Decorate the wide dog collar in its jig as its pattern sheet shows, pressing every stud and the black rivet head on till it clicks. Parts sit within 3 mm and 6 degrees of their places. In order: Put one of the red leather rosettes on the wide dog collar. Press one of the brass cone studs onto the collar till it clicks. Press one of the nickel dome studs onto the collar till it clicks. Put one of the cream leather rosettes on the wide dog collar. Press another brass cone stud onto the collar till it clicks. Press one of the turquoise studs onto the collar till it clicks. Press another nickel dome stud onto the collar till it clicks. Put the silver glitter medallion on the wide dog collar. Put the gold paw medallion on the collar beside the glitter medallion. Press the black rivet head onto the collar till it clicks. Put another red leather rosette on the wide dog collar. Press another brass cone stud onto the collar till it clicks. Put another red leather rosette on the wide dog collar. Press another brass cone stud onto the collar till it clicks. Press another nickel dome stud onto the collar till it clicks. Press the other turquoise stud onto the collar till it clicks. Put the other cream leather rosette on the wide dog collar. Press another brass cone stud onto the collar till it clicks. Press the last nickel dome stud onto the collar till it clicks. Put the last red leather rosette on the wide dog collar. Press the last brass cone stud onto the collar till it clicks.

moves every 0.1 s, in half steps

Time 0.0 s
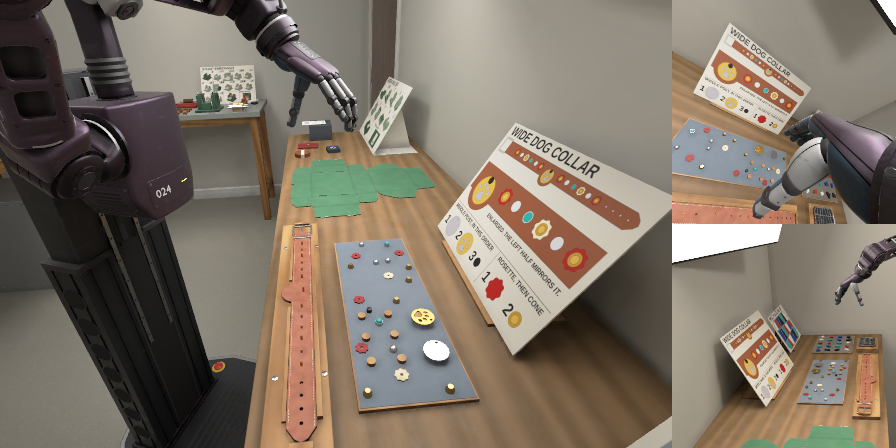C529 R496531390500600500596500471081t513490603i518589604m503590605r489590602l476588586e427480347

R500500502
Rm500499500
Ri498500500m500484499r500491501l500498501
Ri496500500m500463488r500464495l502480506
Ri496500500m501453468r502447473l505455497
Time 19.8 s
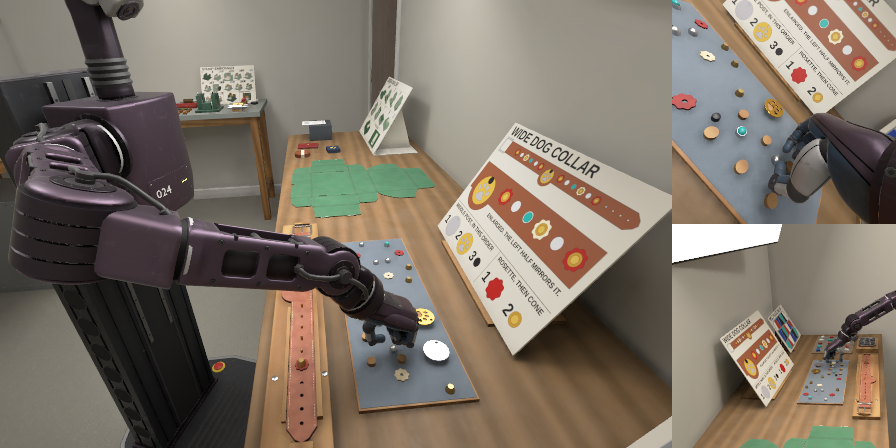C529 R522609349499600500597501525007t515526590i515553592m505536562r491533555l482533549e442538322

R504506502
hold
hold
R500504502
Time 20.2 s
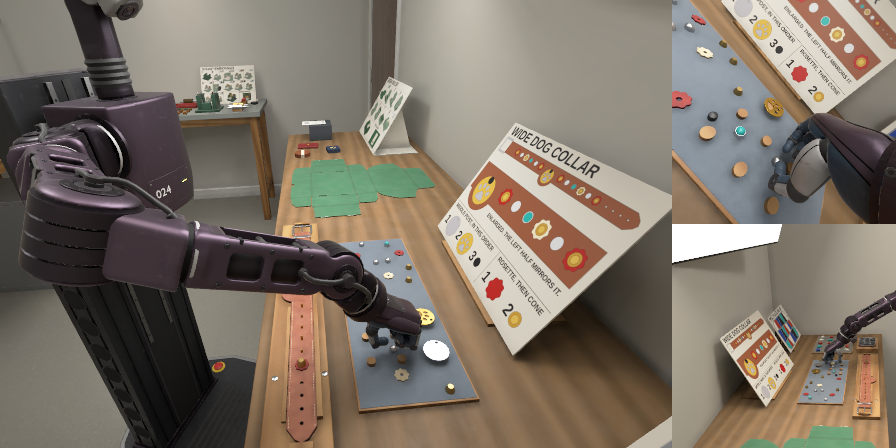C529 R522610349500600500597500525007t515526590i515553592m505536562r491533555l482533549e443539322

R502510502
R502512502
R500512502
R498510504
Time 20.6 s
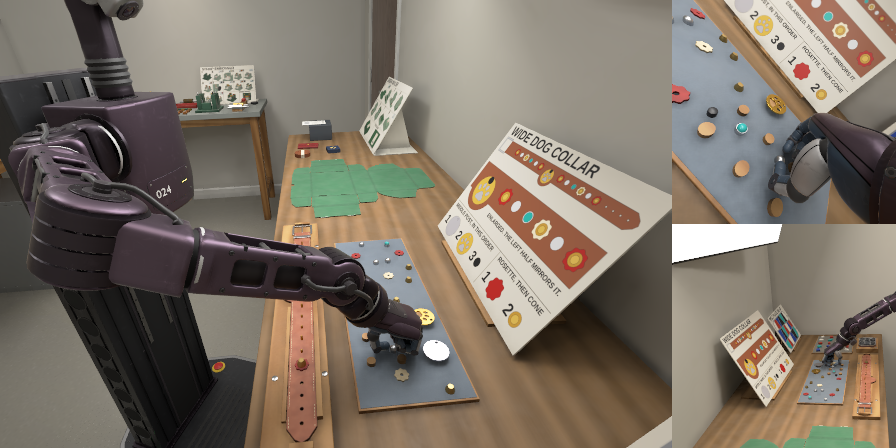C529 R523613349500600500597500525007t515526590i515553592m505536562r491533555l482533549e443541323

Rt500504500i501495500l501499501
R500502502500498498500
R500500502500496498500i501495500
Rt500498500i500497500
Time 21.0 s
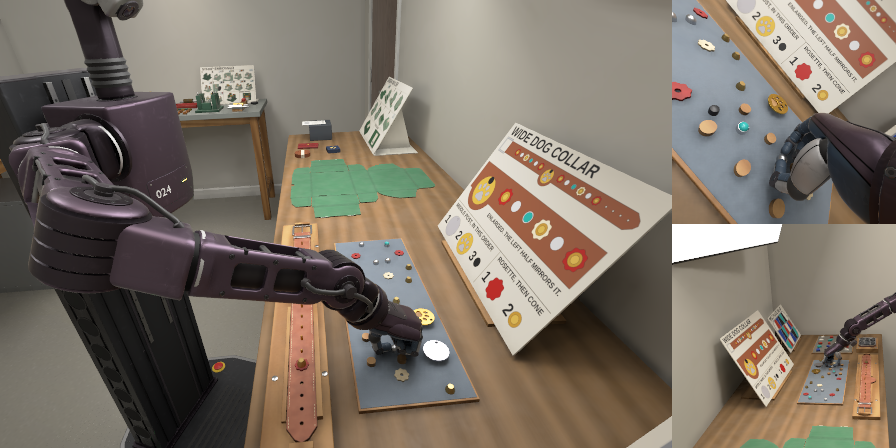C529 R523613349501600500596499527002t515528590i516549592m505536562r491533556l482533550e443542323

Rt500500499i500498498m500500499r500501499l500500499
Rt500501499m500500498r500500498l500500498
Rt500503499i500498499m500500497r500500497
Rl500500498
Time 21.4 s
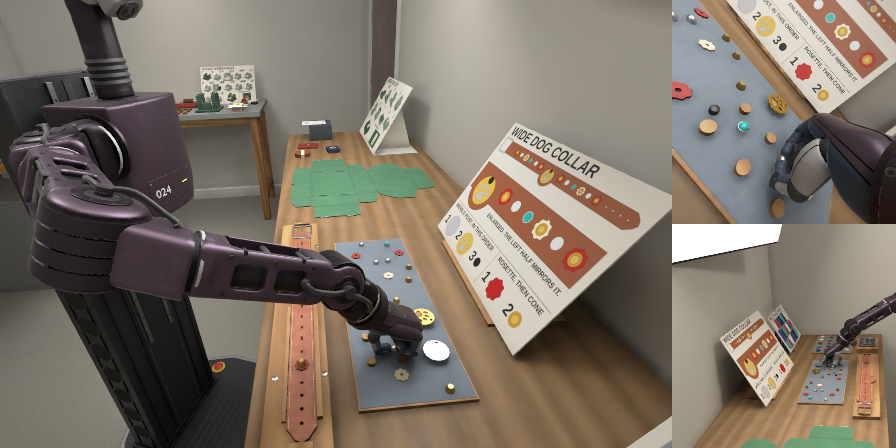C529 R523613349500600500596500527003t515527590i515549591m505536560r492533553l482533548e443542323

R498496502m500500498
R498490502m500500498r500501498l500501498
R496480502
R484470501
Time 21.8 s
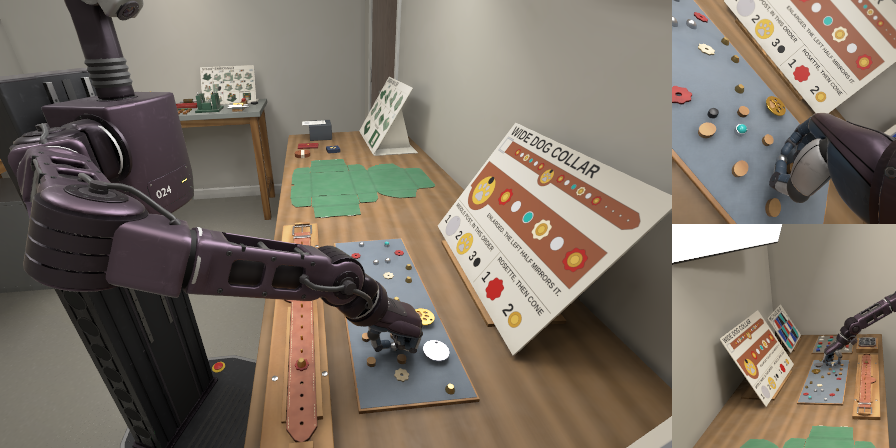C529 R523611349501600500596499527003t515527590i515549592m505536558r492534551l482534546e443541322

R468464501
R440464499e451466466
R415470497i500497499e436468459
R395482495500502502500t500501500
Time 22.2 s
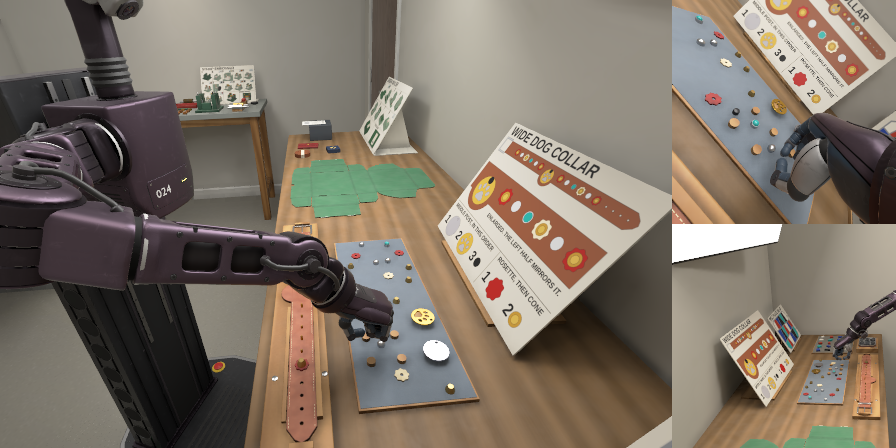C529 R509604348501600500596499526000t515530589i516546591m505536557r492534551l482534546e433535316

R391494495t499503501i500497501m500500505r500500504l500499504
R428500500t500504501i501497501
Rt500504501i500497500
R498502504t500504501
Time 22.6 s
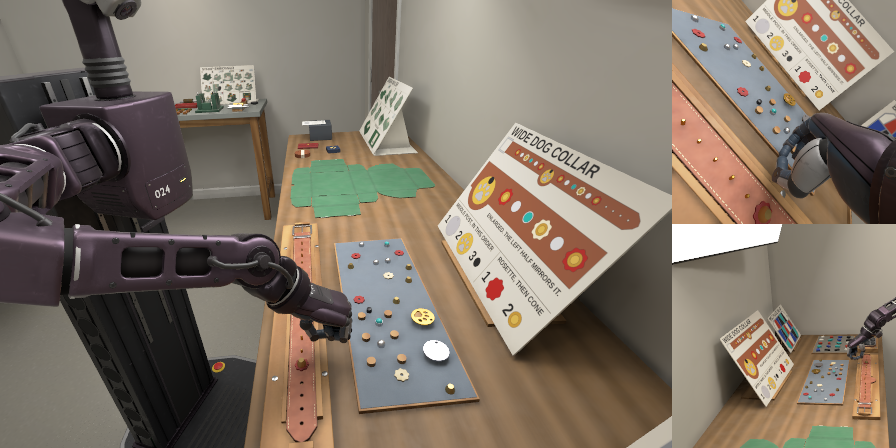C529 R497604348500600500597500526000t515533591i516543592m505536562r492534555l482533550e421535310

Rt500504500
Rt501502498i501497498m500500499l501500499
Rt501502498i501496498m500500498r500500498
R508498503t500500499i500498499
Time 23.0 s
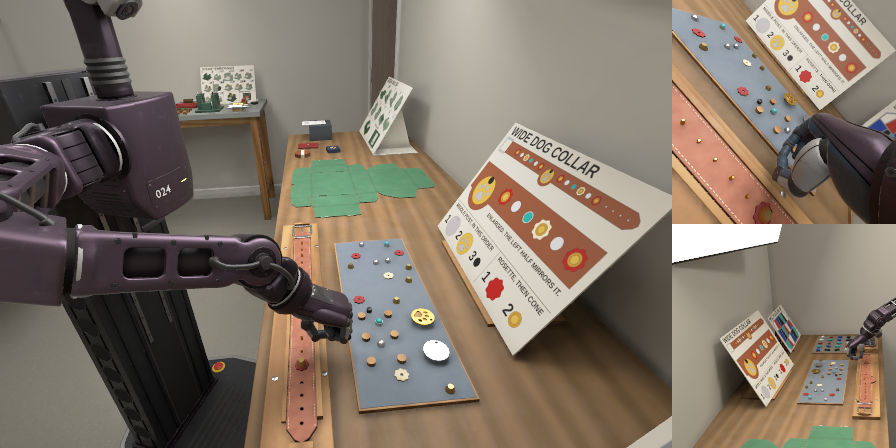C529 R497604348500600500597500526000t515534590i516543591m506536561r492534554l482533549e422535310

R521500508t500496500i499504500m499500500r500499500
R541500513t500493501i499509500m500500502r500500501l500500501
R562502517t500493501i499510500r500500502
R570508516t500495500
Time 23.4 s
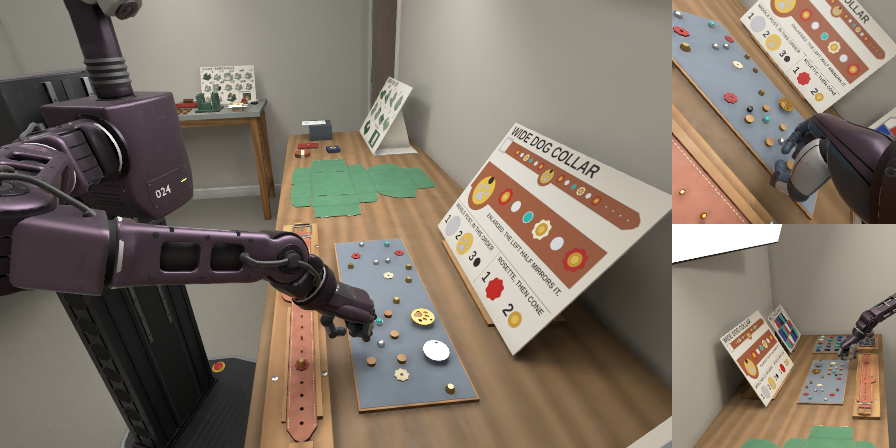C529 R507605350500600500597500526004t515527591i515552591m506536562r492534555l482533550e429535313

R566516517
R551522514500502498500
R535526509
R516518505
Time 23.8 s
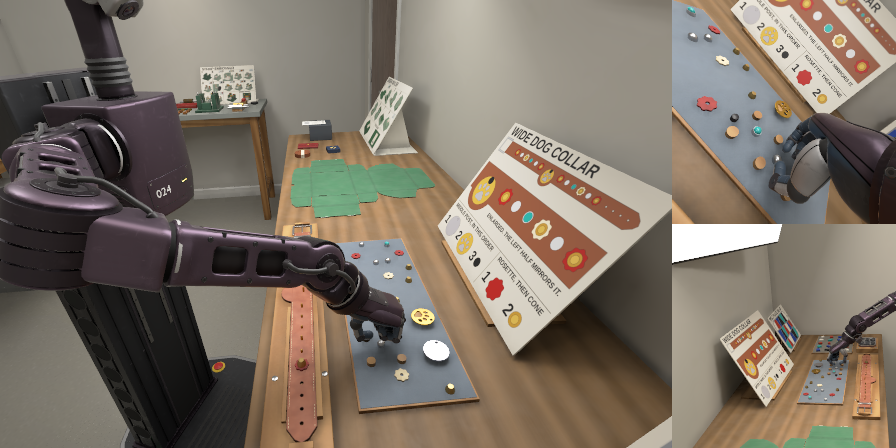C529 R516609352500600500597500525007t515526591i515554592m506536562r492534556l482533550e439538319

hold
hold
R498500502
hold
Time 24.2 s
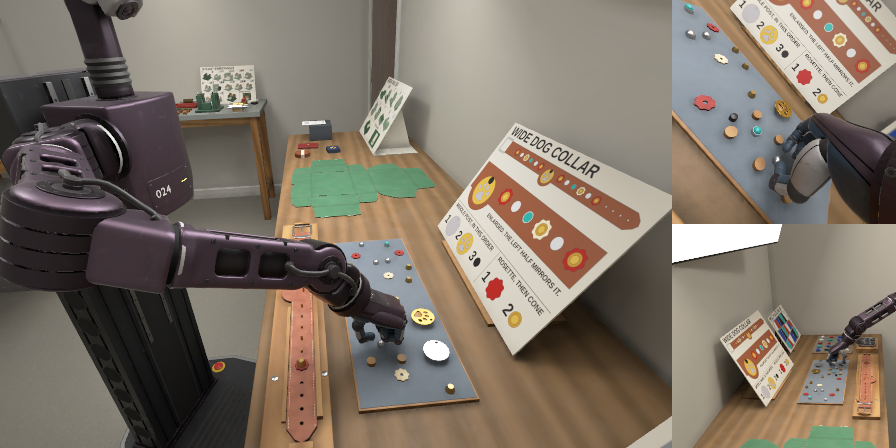C529 R517610352500600500597500525007t515526591i515554592m506536562r492534556l482533550e439539320

R500502502
R502506504
R504510504
R504512504e506502505
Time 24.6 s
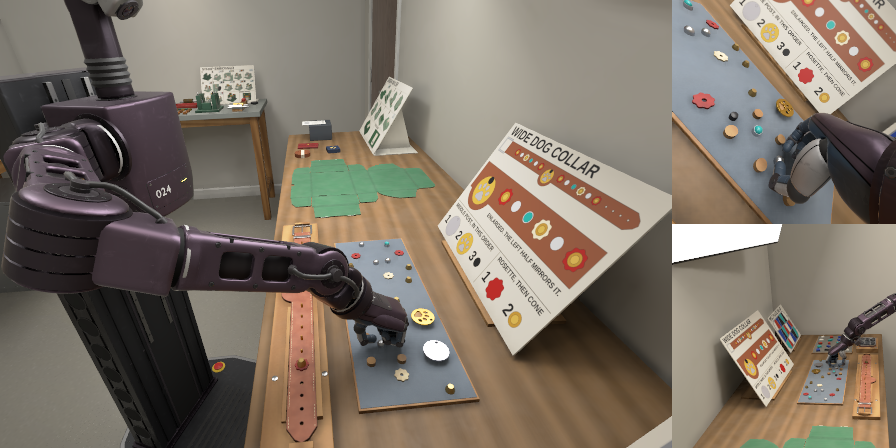C529 R518612352500600500597500525007t515526591i515554592m506536562r492534556l482533550e440539320

R502512502e506498505
R498508502e502500502
R498504502t500506500i500495500
R498502502500498500500
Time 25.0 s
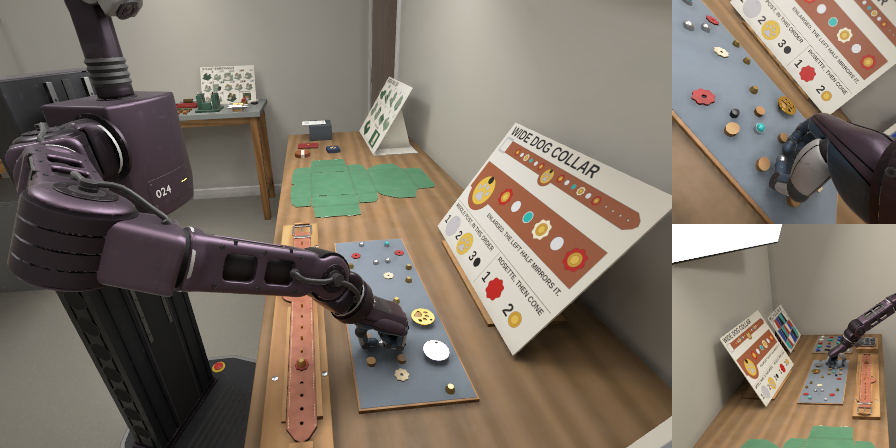C529 R518613352500600500597500525003t515528591i515552592m506536562r492534556l482533550e441540321

R498500502500496500500i501495500
Rt500498500i500499500
Rt500500498i500497498m500500499r500500499l500500499
Rm500500498r500500497l500500498
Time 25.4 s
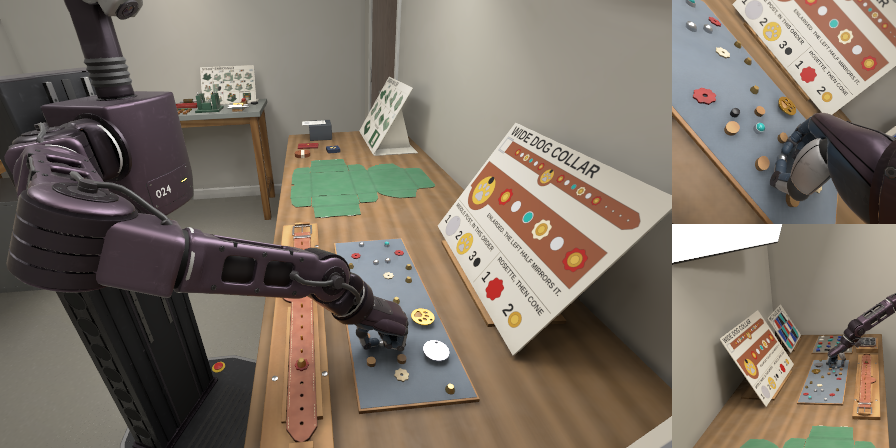C529 R518613352500600500596500527002t514529590i515550591m506536562r492534555l482533550e441540321

Rt500502499m500500497
Ri500498499m500500497l500500498
R498498502r500501498
R498490502m500500498l500501498
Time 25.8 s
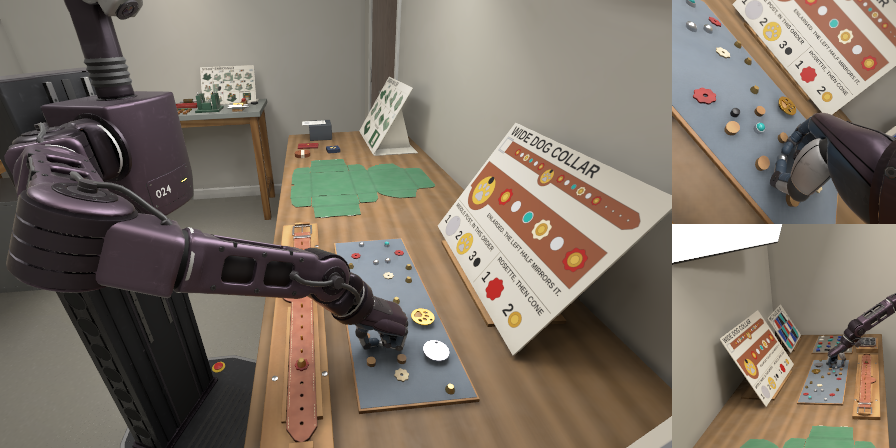C529 R518613352500600500596500527002t514529590i515550591m506536559r492534552l482533547e441540321

R496480502
R486468501
R468462499
R443464493
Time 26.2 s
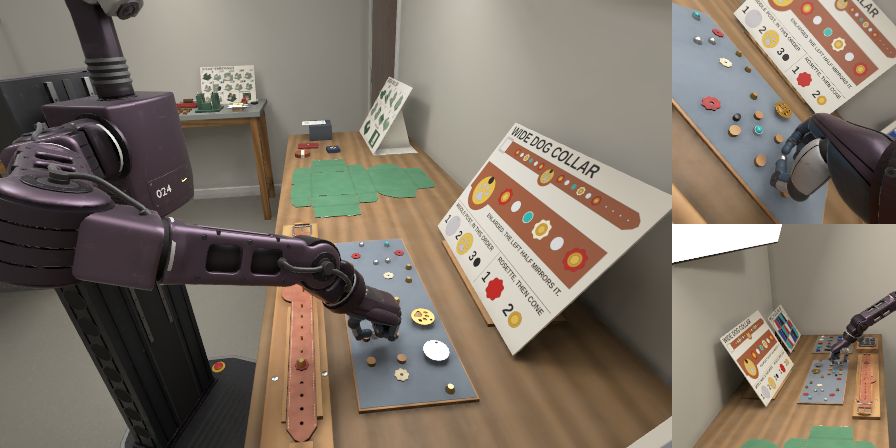C529 R514607351501600500596499527002t514529590i515550591m506536558r492535551l482534546e438537319

R421470489
R407484488
R405496488500502502500
R413508489e427502470
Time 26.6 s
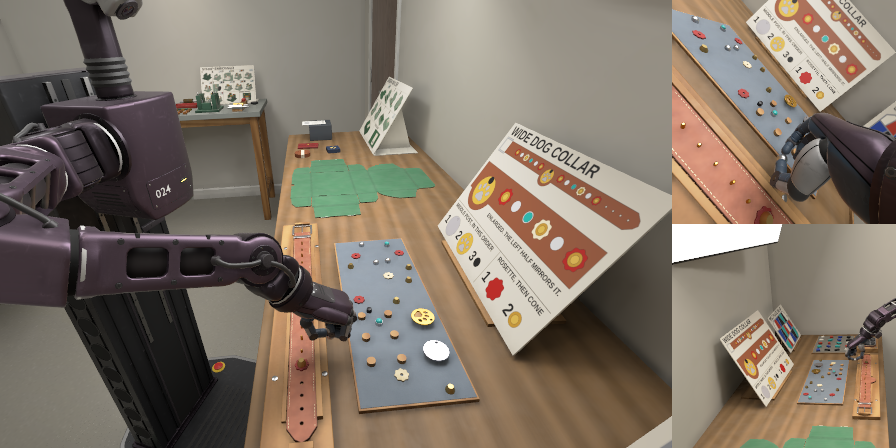C529 R498604349501600500597499526002t514529590i515550591m506536558r492535551l482534546e422535310

R431514492
R451520496
R470518499
R486512501
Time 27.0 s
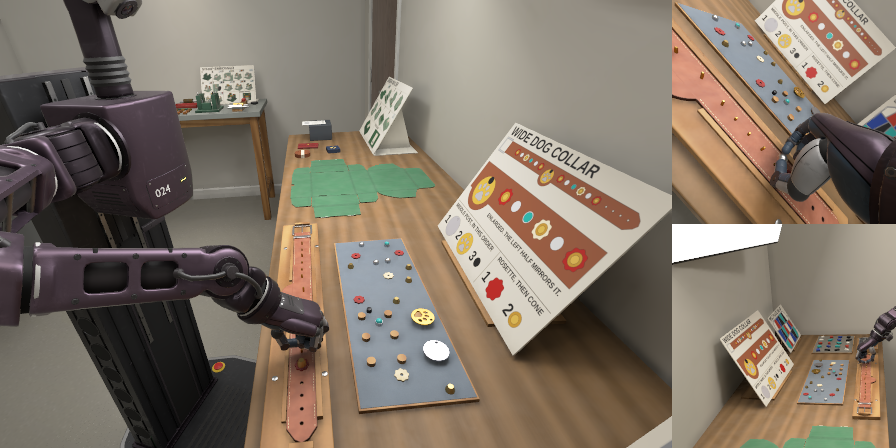C529 R486608347500600500597500526002t514529590i515550591m506536558r492535551l482534546e413537307

hold
R500500502
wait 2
R498500502
R498502500498502500500
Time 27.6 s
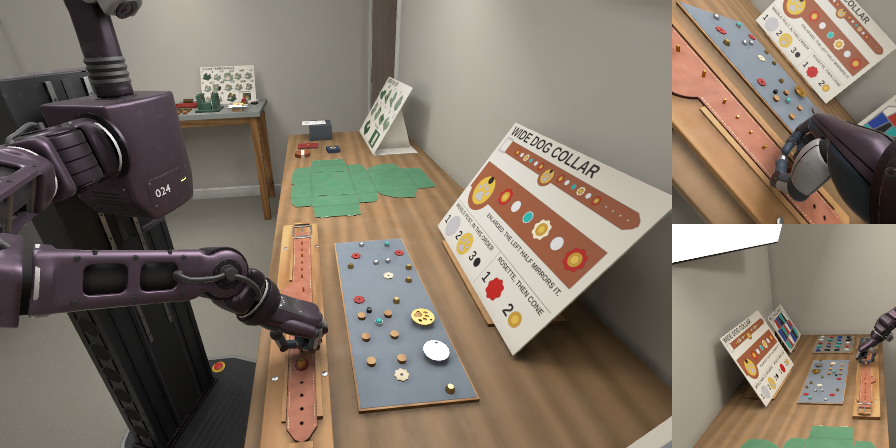C529 R486608347500600500597500526002t514529590i515550591m506536558r492535551l482534546e413537307

R498504500
R500506502
R500506502
R500504502
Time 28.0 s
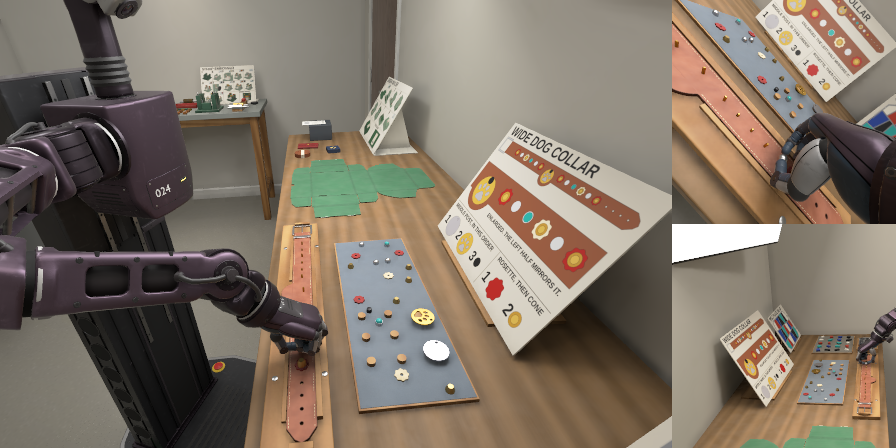C529 R486609347500600500597500525002t514529590i515550591m506536558r492535551l482534546e413538307

R498504502
R498506502
R500506502
hold
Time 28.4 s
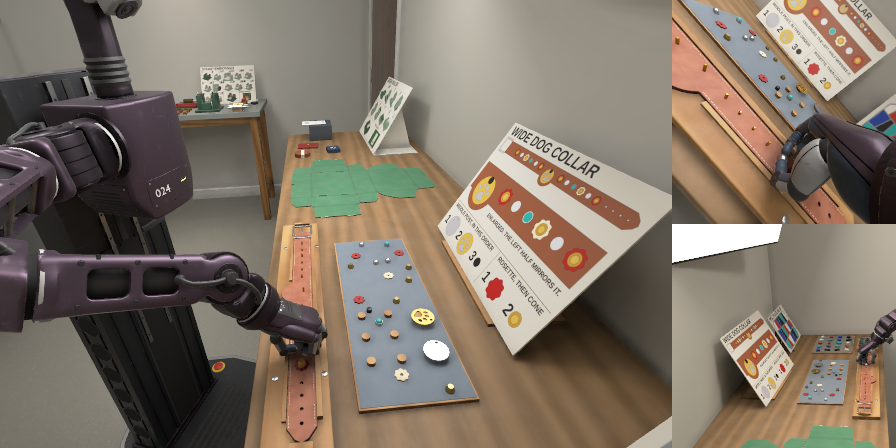C529 R486610347500600500597500525002t514529590i515550591m506536558r492535551l482534546e413539307

hold
R500504502t501504498i501497499
R500508502t501507497i501494498m500501499r500500499
R500512502t502511495i502491496m500501498r500500498l500501499
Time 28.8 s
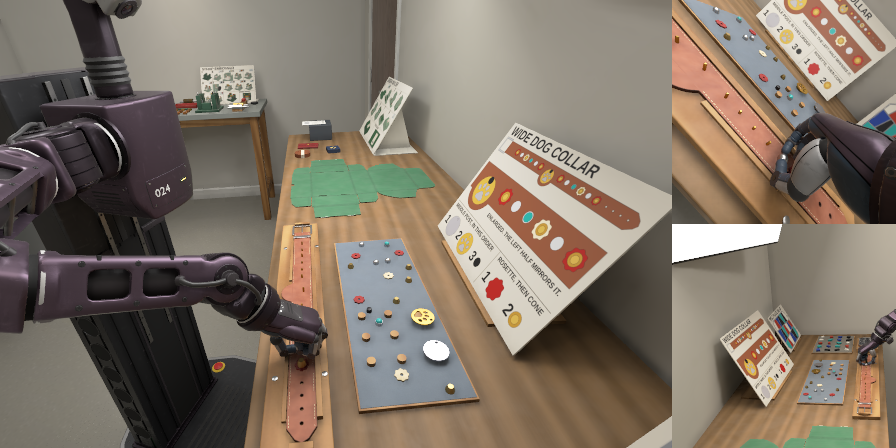C529 R486611347500600500597500525002t515529590i515550591m506537557r492535551l482534546e413539307

R500514502t502514493i502488494m500500498l500501498
R500518502t502516492i502486493m500500498r500500498
R500520502t502517491i502484492m500500498r500501498l500501498
Rt503519490i503483489
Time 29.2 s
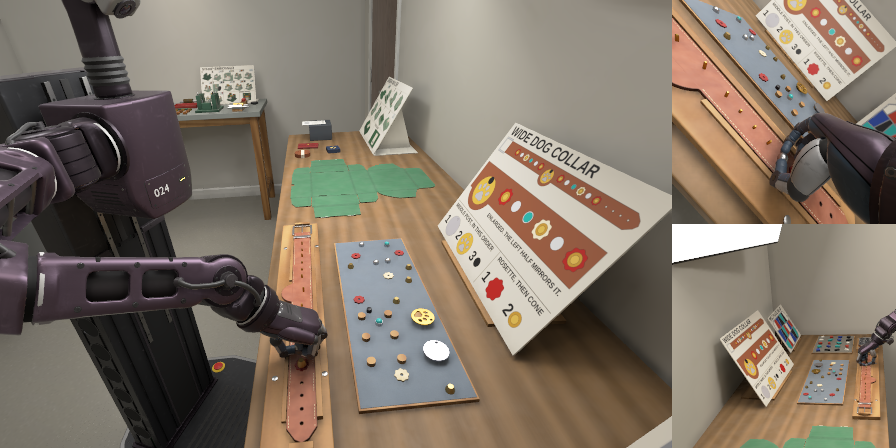C529 R486611347501600500597499525002t515529589i516550591m506537554r492536548l481535543e413539307

R500518502m500501498r500501498
hold
R500518500500500502500
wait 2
R500508500t501510496i501491496
R500500500t500500501i500499500
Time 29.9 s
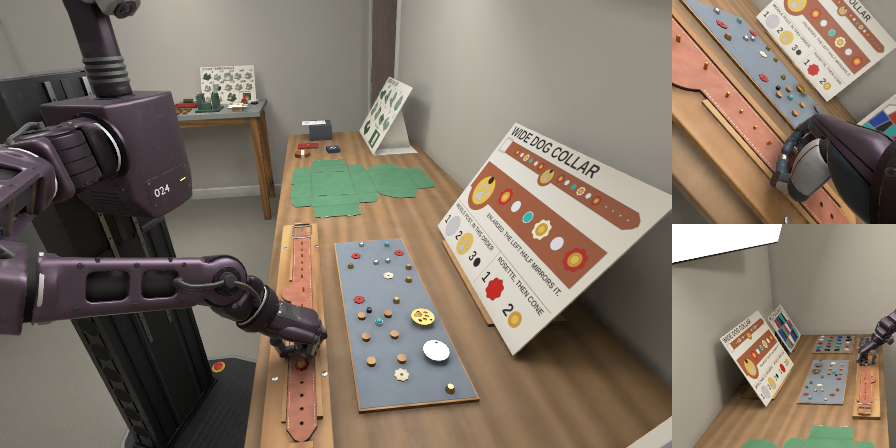C529 R486611347501600500597499525003t514529589i515550591m506538553r492536547l481535543e413539307

R502496500t500498500i500502500
R500492500t500496501i500503500
R500482502
R500472504t500497500i500504500m500499502r500500501l500500501
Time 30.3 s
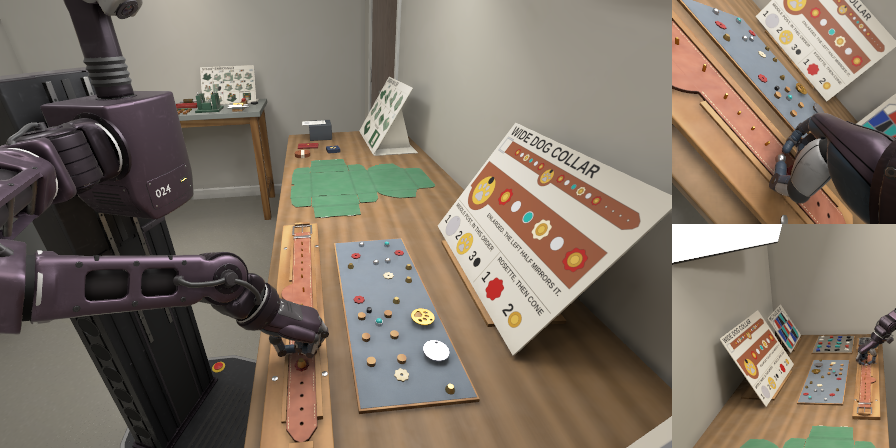C529 R486609347500600500597500525007t514526590i515552591m506538553r492536547l481535543e412538307

R510470501500498500500t500496500i499505500m500499505r500499503l500499503
R524476496500496500500m500498506l501498505
R547486490500494500500m500499506r500498505l500499503
R567496486500490500500m500500504r500500503e552482518
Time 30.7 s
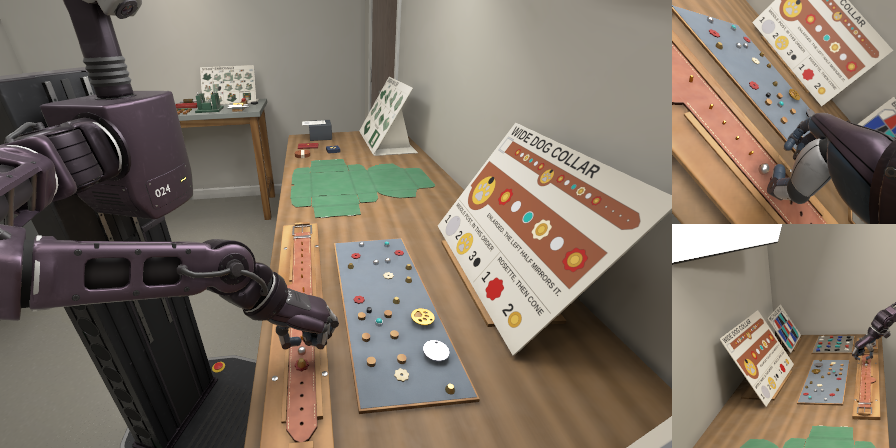C529 R491605346500600500596500527012t514522590i514557591m506536559r492535551l482534547e415536308

R581500483500488500500t500499500m500501503r500500503l500500501e564486525
R587498481500488500500r500500503l501499503e567496528
R587498479500488500500e567514530
R587500481500488498500e561526531
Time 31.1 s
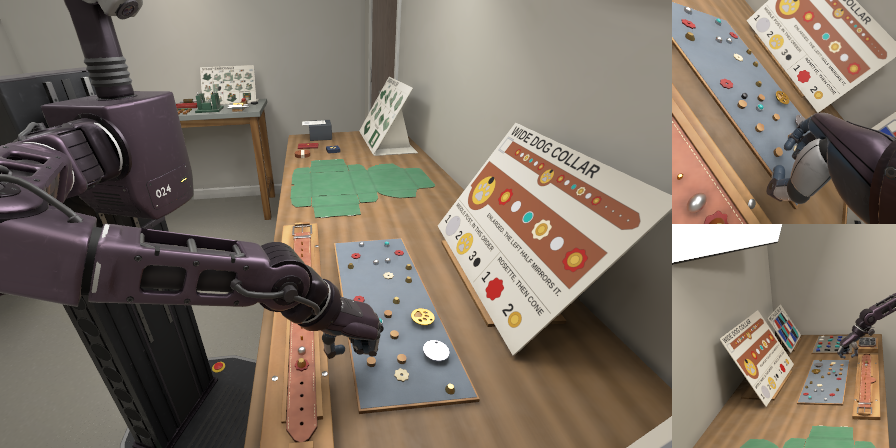C529 R508604341499600500593501536013t514521590i514557591m506537562r492534555l482533550e429535313

R577510483498490498500e557538531
R565518486498490498500e551538534
R545524490e536536527
R528524494500496498500
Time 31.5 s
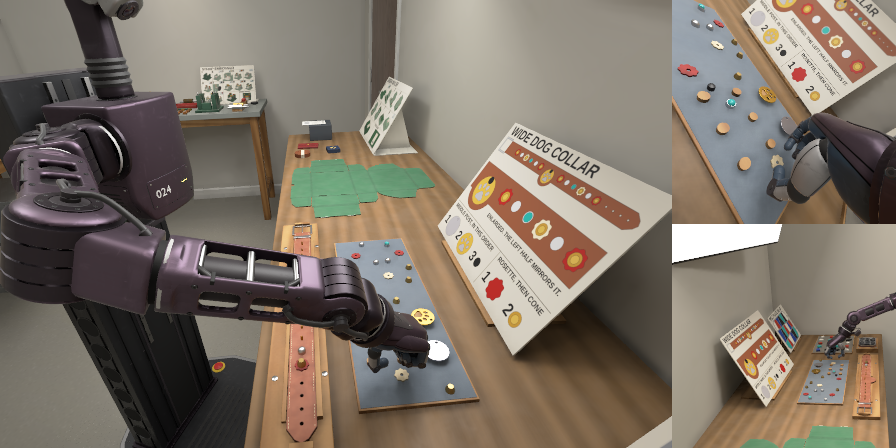C529 R522608338500600500591500542013t514521590i514557591m506537562r492534555l482533550e440542320

R512516497
hold
hold
hold
hold
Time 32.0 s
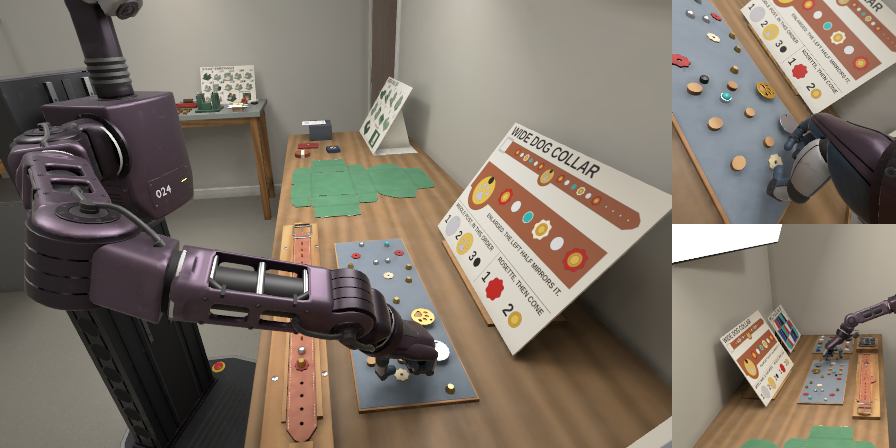C529 R524610337500600500591500542013t514521590i514557591m506537562r492534555l482533550e441545321

R498506502
R500512502
R500516502
R500514504
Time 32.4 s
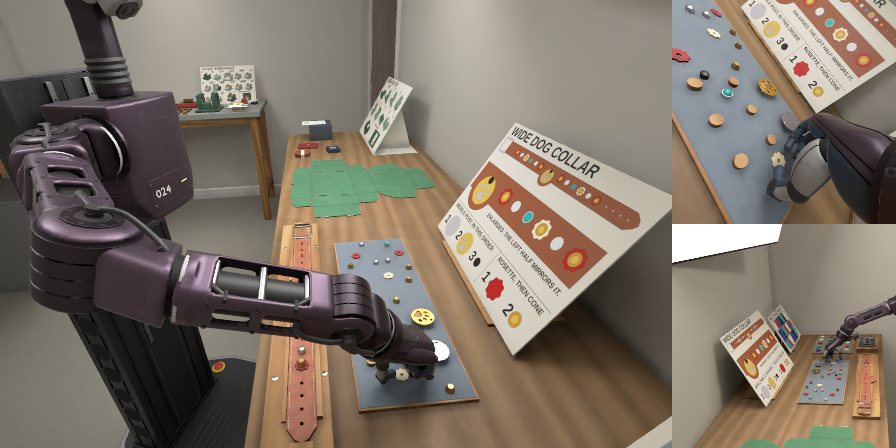C529 R524612337500600500591500542013t514521590i514557591m506537562r492534555l482533550e441546322

R498510504
R498506502t501505500i501495500
R498502502500498500500
R498500502500496500500
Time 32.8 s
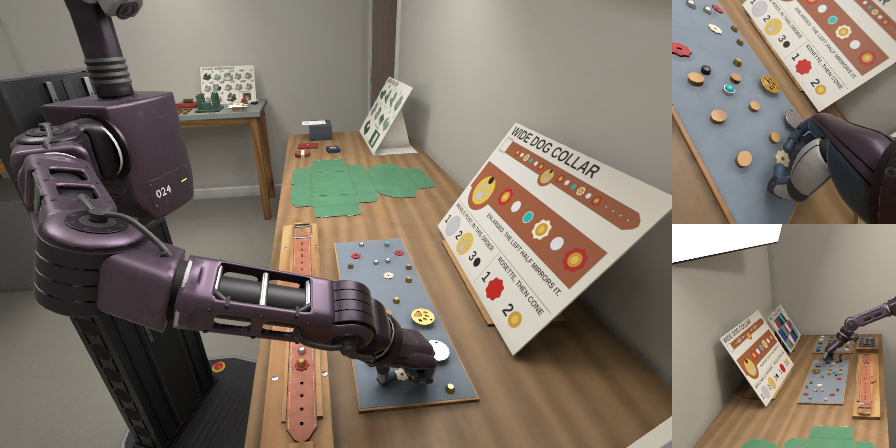C529 R524614337500600500590500543009t515524590i515554591m506537562r492534555l482533550e442548322

Rt500498500i499500500
Rt500500499i500498499m500500499r500500499l500500499
Rm500500497r500500498l500500498
Rt500502499
Ri500498500m500500497r500500498l500500498
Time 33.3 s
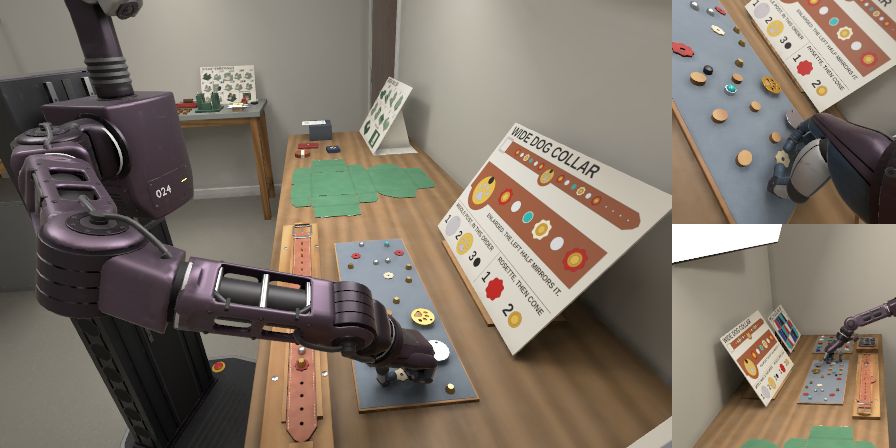C529 R524614337500600500590500544009t515524590i515554591m506537560r492534553l482533548e442548322

R498496502r500500498
R498490502l500501498
R498482502t500502499i501497499
R489470507
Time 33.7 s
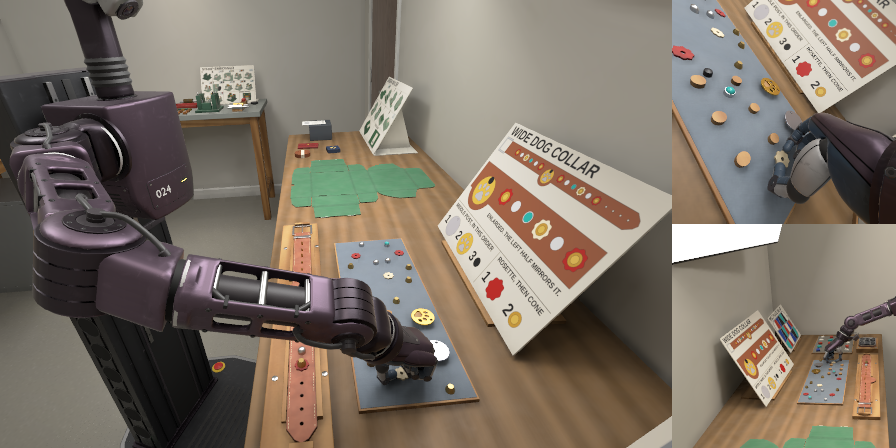C529 R524612337500600500590500544009t515524590i515554592m506537558r492534552l482534546e441547321

R475462512
R452462522
R430464530500498500500
R417478537e447454468
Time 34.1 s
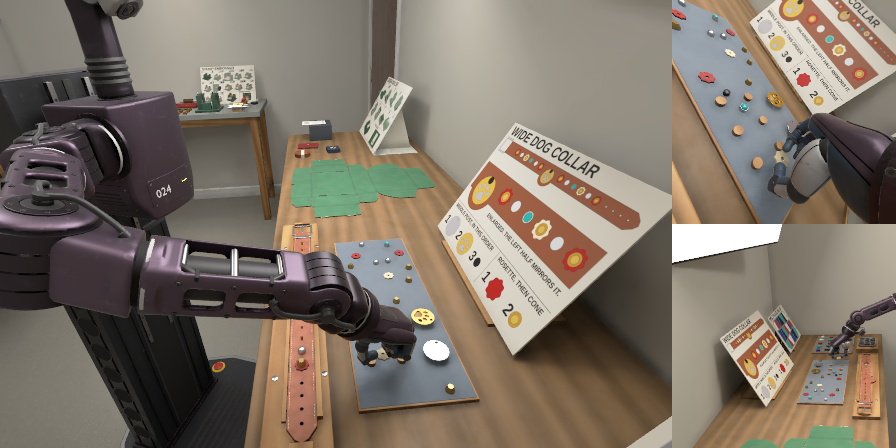C529 R515605341501600500590499544009t515524590i515554592m506537558r492534551l482534546e434540316

R411490540
R409498542
R409500540e440504473
R417506537500498502500
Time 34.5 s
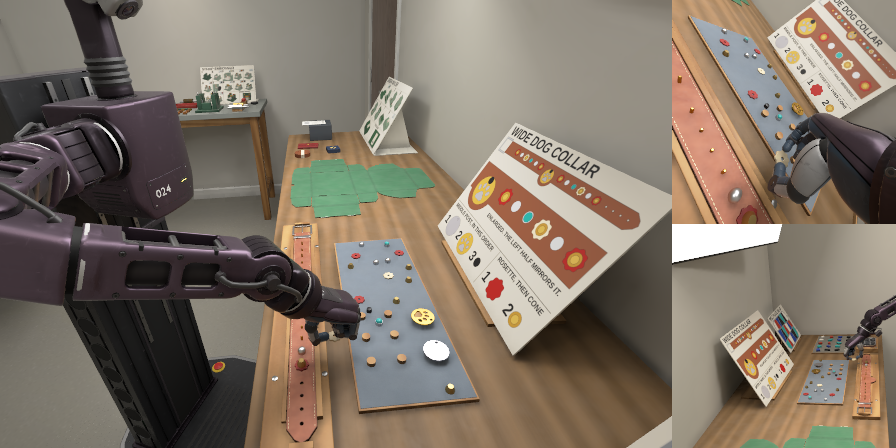C529 R497604349501600500589499545009t515524590i515554592m506537558r492534551l482534546e421534310

R432512530
R452516524
R469516517
R487510509
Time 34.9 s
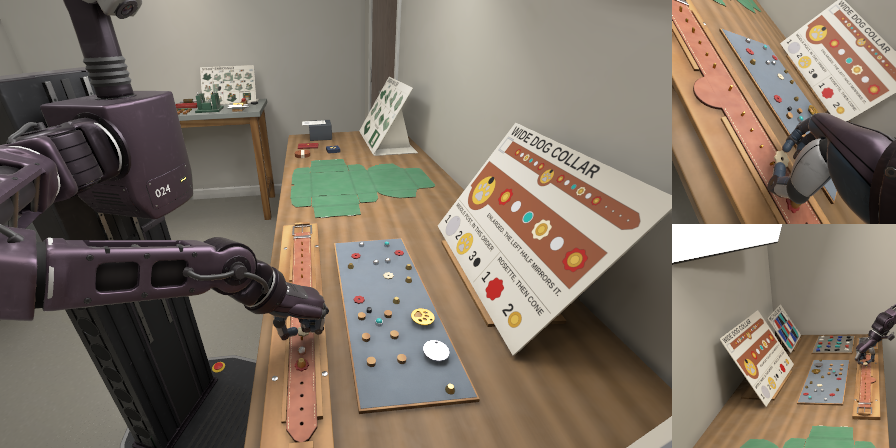C529 R486607353500600500589500545009t515524590i515554592m506537558r492534551l482534546e415537308

hold
R498500502
hold
hold
R500502500500504500500
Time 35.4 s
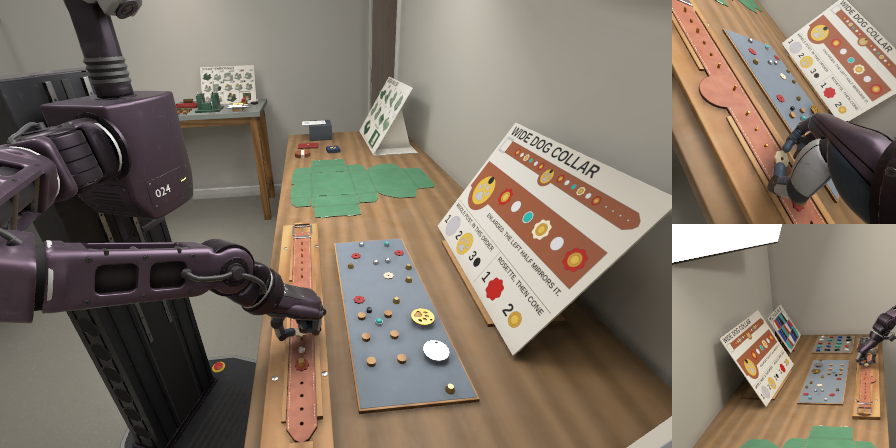C529 R486607354500600500589500545009t515524590i515554592m506537558r492534551l482534546e415538308

R500504500500506500500
R500506502
R500506502500502500500
R500506502
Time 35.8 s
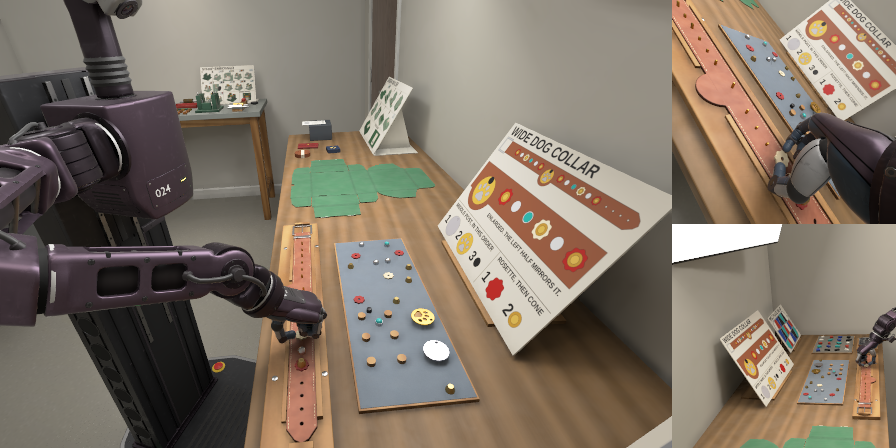C529 R486609353500600500590500543009t515524590i515554592m506537558r492534551l482534546e415538308

R498504502
R498504502
R498506502
R500508502
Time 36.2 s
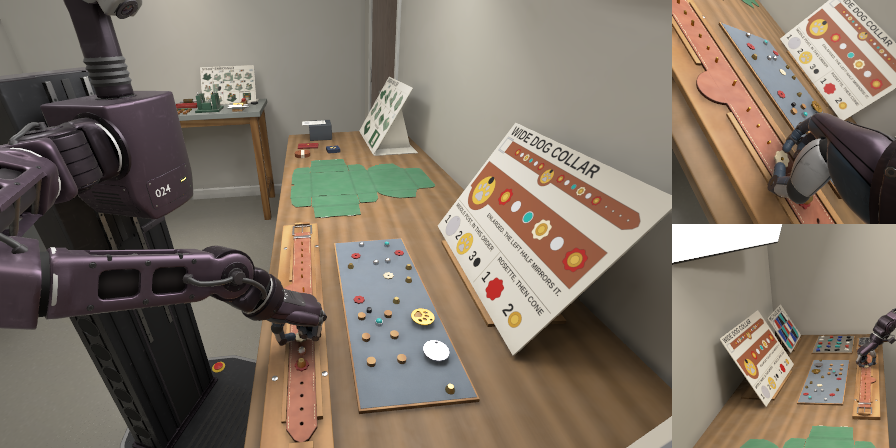C529 R485610353500600500590500543009t515524590i515554592m506537558r492534551l482534546e415539308

R500508502
hold
hold
hold
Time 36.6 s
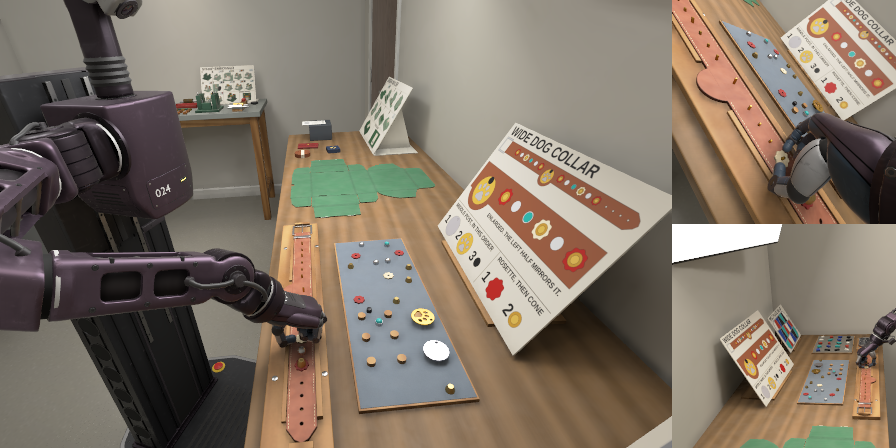C529 R486611353500600500590500543009t515524590i515554591m506537558r492534551l482534546e415540308

Rt500501500i500498499
R500498502t500499500i500499500
R500496502t500498500i500502500
R500494502t500496500i500504500
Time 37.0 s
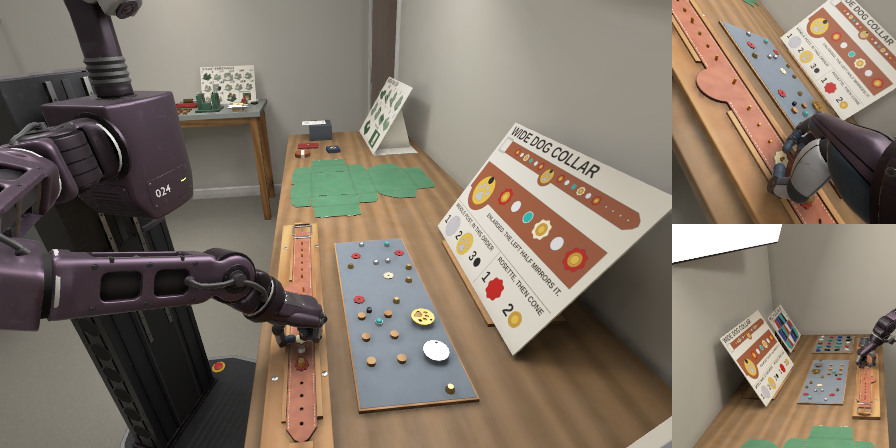C529 R486610353500600500590500543010t515523590i515554591m506537558r492534551l482534546e415539308

R498484504t500498500m500500501r500500501l500500501
R500476504t500504500i500498500m499500505r500500504l500499504
R511472509500502500500t500504499i500496499m500500504r500500503l500499503
R526474518500504500500t500504500i500497500m500500503r499500503l500499503
